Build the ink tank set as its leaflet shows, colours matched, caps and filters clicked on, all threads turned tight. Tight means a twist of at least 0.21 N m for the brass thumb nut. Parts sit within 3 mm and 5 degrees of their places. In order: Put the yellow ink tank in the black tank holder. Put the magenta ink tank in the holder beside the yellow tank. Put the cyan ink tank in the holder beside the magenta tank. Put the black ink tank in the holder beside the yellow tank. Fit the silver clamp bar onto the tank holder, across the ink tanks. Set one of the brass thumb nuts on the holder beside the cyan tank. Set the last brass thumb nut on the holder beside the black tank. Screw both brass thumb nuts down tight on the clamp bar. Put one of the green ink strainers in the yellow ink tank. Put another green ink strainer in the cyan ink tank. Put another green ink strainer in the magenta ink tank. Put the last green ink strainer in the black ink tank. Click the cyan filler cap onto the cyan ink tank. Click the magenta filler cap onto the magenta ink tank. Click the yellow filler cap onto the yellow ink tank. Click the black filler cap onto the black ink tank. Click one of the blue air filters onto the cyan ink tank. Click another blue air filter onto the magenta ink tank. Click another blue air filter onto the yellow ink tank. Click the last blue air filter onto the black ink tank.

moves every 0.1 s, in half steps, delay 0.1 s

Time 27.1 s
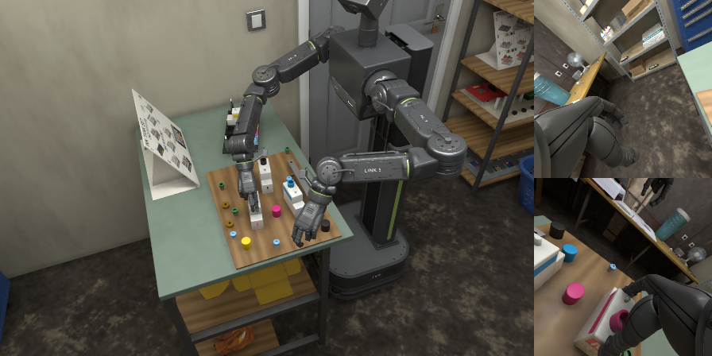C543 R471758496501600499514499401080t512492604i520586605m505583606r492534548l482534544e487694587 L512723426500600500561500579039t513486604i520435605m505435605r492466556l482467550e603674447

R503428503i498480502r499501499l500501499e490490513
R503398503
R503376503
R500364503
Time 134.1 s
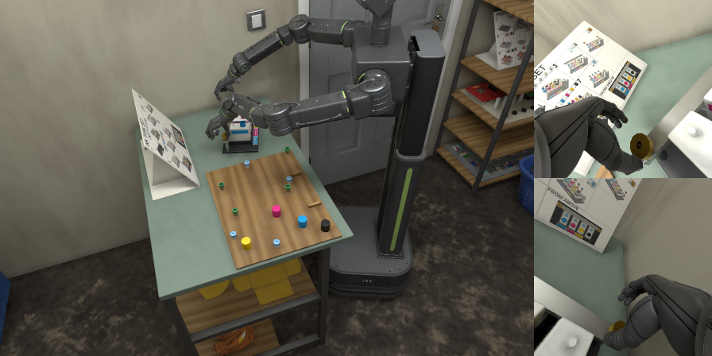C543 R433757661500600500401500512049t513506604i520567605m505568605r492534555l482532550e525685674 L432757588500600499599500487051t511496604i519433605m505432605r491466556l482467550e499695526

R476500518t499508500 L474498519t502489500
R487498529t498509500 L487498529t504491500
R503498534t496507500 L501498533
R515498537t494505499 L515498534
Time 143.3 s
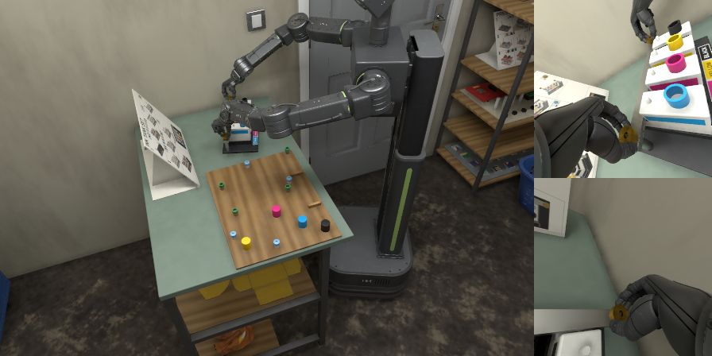C543 R439757663500600499421500562021t513523604i520555605m505558605r492536547l482535543e524683673 L439757591500600499568499427021t513478605i520445605m505444605r492464547l482465543e498691517

hold
hold
hold
hold
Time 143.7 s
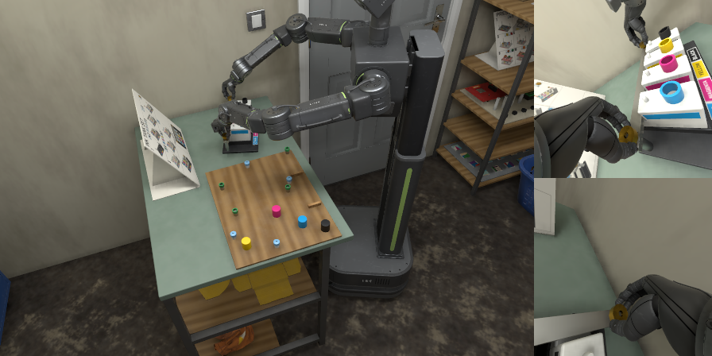C543 R439757663500600500426500567021t513523604i521555605m505558605r492536547l482535543e523683672 L438757591500600500563500423021t513478605i520445605m505444605r492464547l482465543e499692517

R504498499500520500500 L502498496498524501500
R504498499500540500500 L503498495498544501500
R504498499500558500500 L503498495501552502500
R506498498500562500500 L503498495501546502500
R506496498501556502500 L503498497503530500500
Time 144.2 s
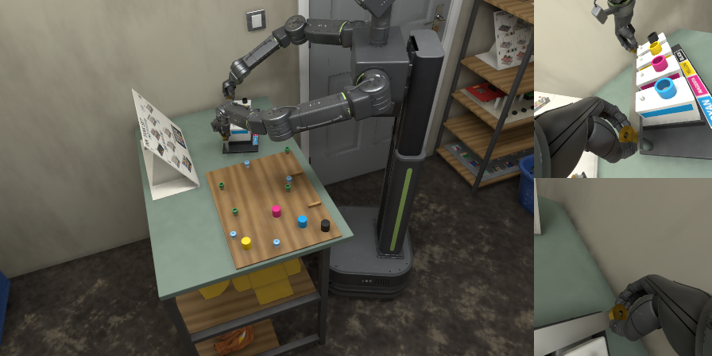C543 R439757663500600500437500578021t513523604i521555605m505558605r492536547l482535543e521684669 L439757591500600499550499414021t513478605i520444605m505444605r492464547l482465543e499694518

R506496498500544500500 L503498497
R506498498500528500500
R506498498500516500500
hold
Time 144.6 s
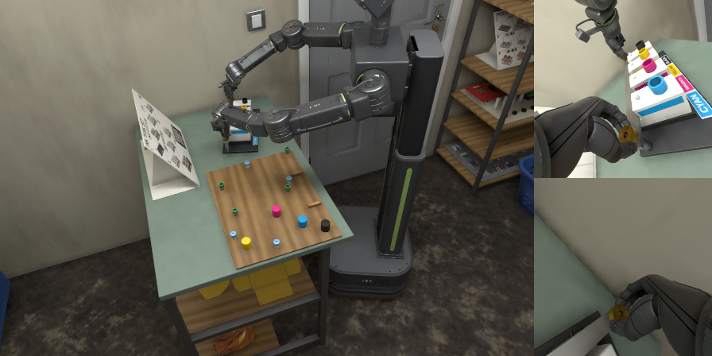C543 R439757663500600500459500591021t513523604i521555605m505558605r492536547l482535543e518686663 L439757591500600500539500408021t513478605i520444605m505444605r492464547l482465543e500696520

hold
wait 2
R506496498t499510498i499494499m500494498 Lt499489497i499506498m500506498
Rt501500500i500499500m500499500 L502496496498500501500t500501500i500501500m500501500
Rt500499500i500501500m500501500 Li500499500m500499500
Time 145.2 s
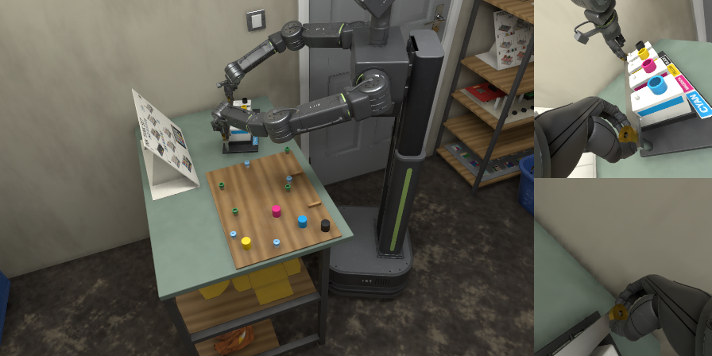C543 R439757663499600500462500592022t513523604i521556606m505558605r492536547l482535543e517686662 L439757591500600500539500408022t513478605i520444605m505443605r492464547l482465543e500696520

R506498498502492499500t500499500i500501500m500501500 L503498497498494501500t500501500i500498500m500498500
R503498497502462499500t499498500i499502500m500502500 L503500497500466500500t499501500i500498500m500498500e496480493
R503498497500424500500t499497500i499502500m500502500 L503500497500430500500t499503500i500498500m500498500
R503498497500392500500t499491500i499509500m500508500r500498502l500498502e543478574 L504500499500402500500t499508500i499492500m500492500r500500501l500501503
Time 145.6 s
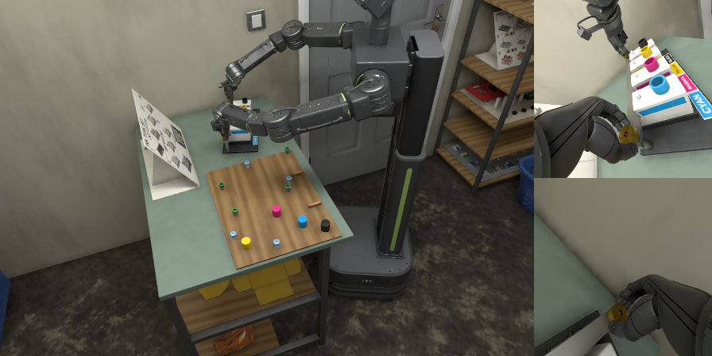C543 R439757663500600500454500589027t514520604i521559606m505561605r492536547l482535543e518686663 L438757591500600499546499411027t513480605i521441606m506441606r492464547l482465543e499696519

R504498499500374500500t499491500i499510499r500498503l500499502 L506498501501386502500t500509500i499489500m500491500r500502505
R504498499500366500500i500507500m500505500r500499506l500498504 L506496501503380503500i499493500m500494500l500501505
R504498499497364500500i500502500r500499505l500500503 L503496500503378503500t500503500i500498500r500501503
R503498497498370501500l500500502 L501494502503382503500r500500502
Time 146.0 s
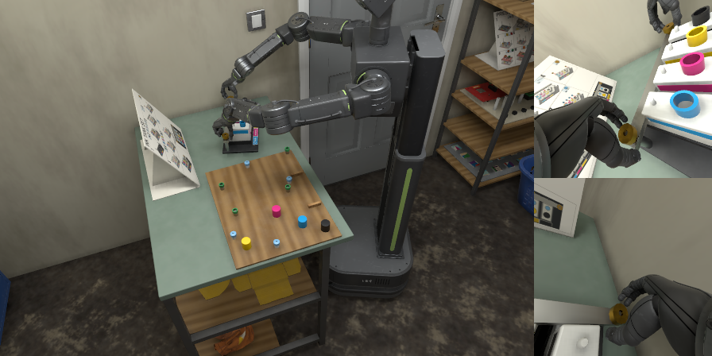C543 R439758663501600501410501544044t513512605i520568605m505568606r492534552l482533546e525683675 L439758591501600499587498451044t513489605i520431606m506433606r492466552l482466547e498688519

R502494499498378504500m501500500r500500502l500500501 L500496500503388503500r500500502l500500501e502508574
R498494501499384506500r500500502l500500501 L501496502500392503500l500500501
R498492501498386504500l500500501 L502498499500392503500r500500502l501501502
R500494500497392505500l501500501 L504498499498400501500r500500502
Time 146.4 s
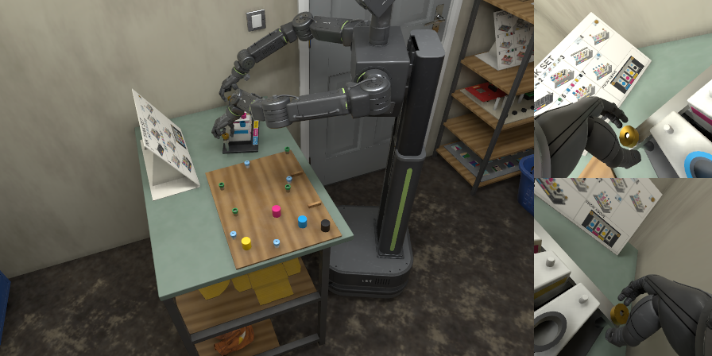C543 R439758663502600501402503481044t512511604i520568606m506568606r492534555l481534548e530685680 L438757591500600500600500508045t513489605i520432606m506433606r492466554l482467549e498689528

R502496496497418505500l501499502 L506498498498426501500
hold
R503498495498478504500
hold
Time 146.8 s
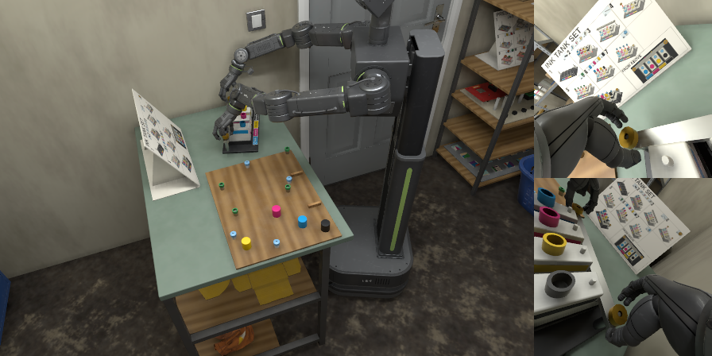C543 R439758663500600500418500443044t512511604i520568606m506568606r492534556l482533550e529693677 L438757591500600500590500544045t513489605i520432606m506433606r492466555l482467550e500691539

hold
hold
hold
hold
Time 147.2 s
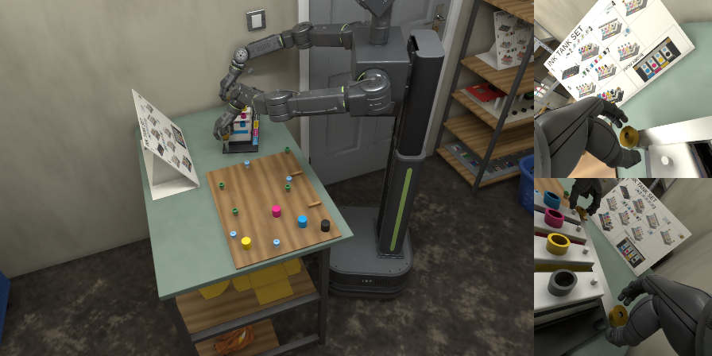C543 R439757663500600500419500441044t512511604i520568606m506568606r492534556l482533550e528694676 L439757591500600500589501545045t513489605i520432606m506433606r492466555l482467550e500691540

R503496497
R502496499
hold
R502496499
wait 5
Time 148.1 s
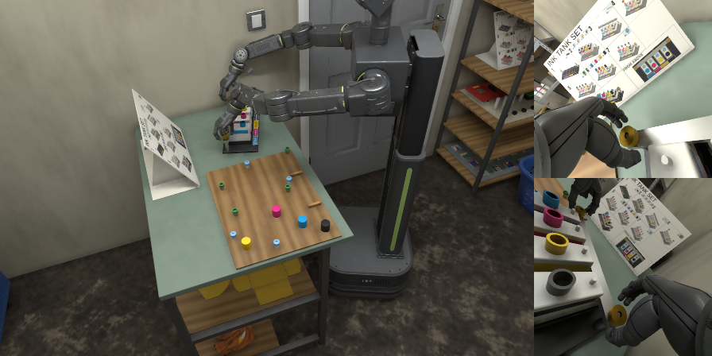C543 R439757663500600500419500441044t512511604i520568606m506568606r492534556l482533550e528693676 L439757591500600499589501545045t513489605i520432606m506433606r492466555l482467550e500691540

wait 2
R506498498t500503500i500497500m500497500 L502500499t500497500i500503500m500504500
R507498496t500505500i500495500m500495500 Lt500495500i500505500m500506500
Rt500505500i500495500m500495500 Lt500495500i500505500m500506500
Rt500505500i500494500m500494500 L502500499t500495500i500506500m500506500
Rt500504500i500494500m500494500 Lt500495500i500506500m500506500
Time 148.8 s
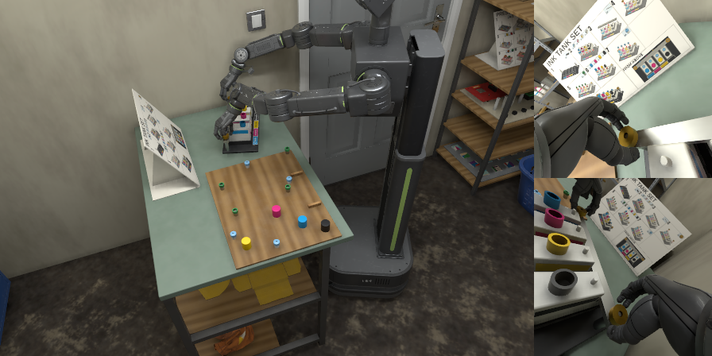C543 R439757663500600500419500441035t513515605i520563606m506563606r492534556l482533550e529693677 L438757591500600499589501545035t513485605i520437606m506439606r492466555l482467550e500691540

Rt500504500i500494500m500494500 Lt500495500i500506500m500506500
Rt500504500i500494500m500494500 Lt500495500i500507500m500506500
Rt500504500i500494500m500499500 Lt500494499i500507499m500501499
Rt500504500i500493499 Lt500499500i500507500
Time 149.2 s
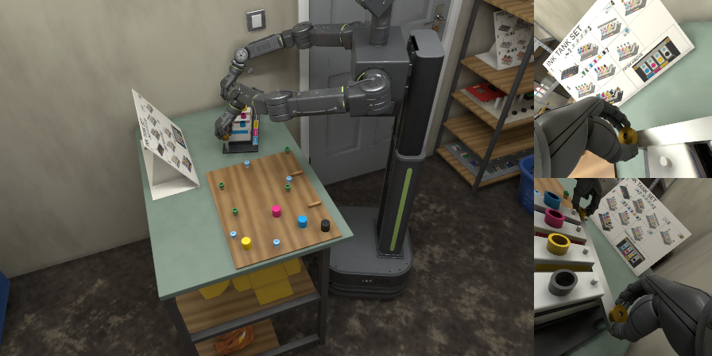C543 R439757663500600500419500441024t513520605i520556606m506557606r492534556l482533550e529693677 L438758591500600499589501545024t513481605i520444606m506444606r492466555l482467550e500692540

Rt500505499i499496499m500495498 Lt500490498i499504499m500506498r500500499
Rt501512497i498493498m499491497r500500498l500500498 Lt501483495i498507497m499511496r500500498l500500498
Rt501516495i498492497m499490496 Lt501482495i498508497r500500497
Rt501516495i498491497m499490496r500500497l501500498 Lt501482495m499510497l501500498
Rt501514496m500491497l501501498 Li499509498r500500498l501500498
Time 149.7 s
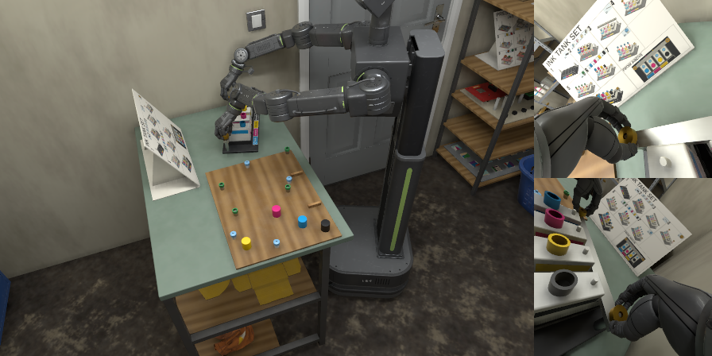C543 R439757663500600500419500441021t513522604i520554606m505556605r492534554l482533548e529693677 L438758591500600499589500545022t513479605i520446605m505445605r492466554l482467549e500692541

Rt501516495i499490497m500490496r500500498 Lr500500498
Rt501519494m500489496r500500498l500500498 Lr500500498l500500498
Rt501521493i498488496m500488495r500500498l500500498 L506498498
Rt501517495i498490497m500489496r500500498 Lr500500498l500500498
Rt500515496i498491497m499490497r500500498l500500498
Rt501517495i498490497m499489496r500500498 Lt501480494i498510496m500511495r500500498l500499498
R504498499500510500500t501521493i498489496m499488495r500501498l500501499 L504498499502508499500t502477493i497511496m500513495r499499498
